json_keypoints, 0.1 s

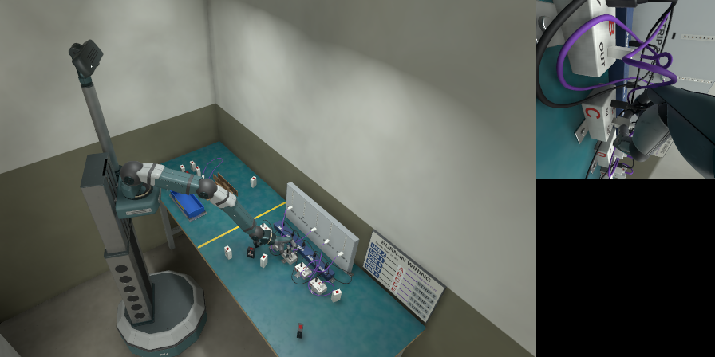R 776 -274 46, 40 -69 -61, 90 42 11, 4, tips 16 33 107, 18 58 110, 6 46 62. Base. Camera 354 -1446 1617, 18 74 -65, 98 -22 1
{"arm": {"points": [728.1, -190.8, 118.3, 764.8, -278.6, 44.3, 786.3, -268.7, 47.0], "thumb": [16.1, 33.2, 106.8], "index": [17.9, 58.2, 110.5], "middle": [6.1, 45.8, 61.6]}, "base": [0.0, 0.0, 0.000]}

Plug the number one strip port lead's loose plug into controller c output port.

{"arm": {"points": [727.2, -191.7, 111.4, 765.5, -278.7, 37.4, 783.5, -270.4, 39.7], "thumb": [20.1, 53.2, 94.8], "index": [22.9, 36.2, 94.5], "middle": [6.1, 44.8, 62.6]}, "base": [0.0, 0.0, -0.001]}
